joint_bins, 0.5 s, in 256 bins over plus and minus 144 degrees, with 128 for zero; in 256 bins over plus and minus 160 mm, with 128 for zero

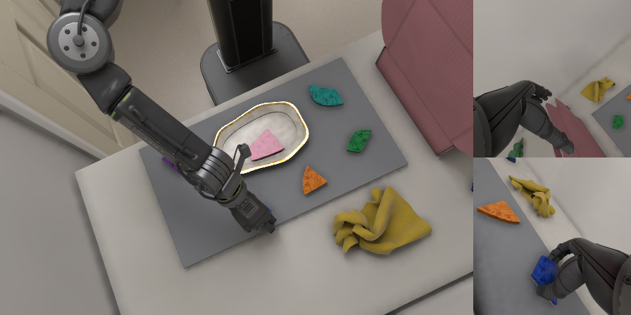R joints 76 46 -106 73 75 -25 18, 620 -266 22, 0 0 -100, 93 36 0, 48, tips 12 8 105, 20 67 105, 6 70 105, -8 35 48, -18 35 43. L joints 133 33 -115 99 92 -67 64, 558 111 402, 0 0 -100, -100 0 0, 81, tips 13 10 103, 18 -89 104, 3 -90 105, -11 -90 102, -24 -88 86. Torso joints 745. Base. Camera 715 -275 813, -28 2 -96, 41 91 -10

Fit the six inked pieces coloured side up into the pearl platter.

131 130 127 131 129 127 127 105 128 128 128 128 128 128 128 128 128 128 128 128 128 128 128 128 128 128 128 128 128 128 255 128 128 128 128 128 128 128 128 128 128 128 128 128 128 128 129 128 128 128
